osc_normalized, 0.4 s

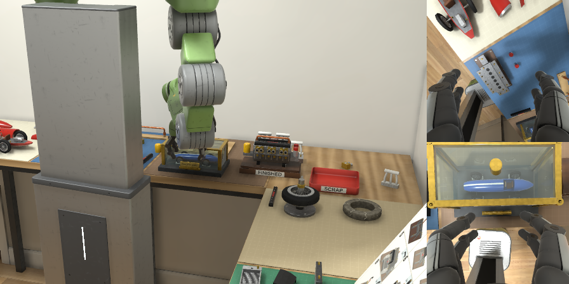R 408 -46 85, 34 0 -94, 9 -100 3, 78, tips 18 -47 147, 18 47 147, -18 47 147, -18 -47 147. L 481 507 208, 0 0 -100, 90 -44 0, 126, tips 18 74 147, 18 -74 147, -18 -74 147, -18 74 147. Base. Camera -1172 -695 733, 89 31 -34, 33 -94 0

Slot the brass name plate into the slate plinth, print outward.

[-0.029, 0.000, 0.428, 0.000, 0.000, 0.000, -0.25, 0.000, 0.000, 0.000, 0.000, 0.000, 0.000, 0.000, 0.000, 0.000, 0.000, 0.000, 0.000, 0.000, 0.000, 0.000, 0.000, 0.000, 0.000, -1.00, 0.000, 0.000, 0.000, 0.000, 0.000, 0.000, 0.000, 0.000, 0.000, 0.000, 0.000, 0.000, 0.000, 0.000, 0.000]
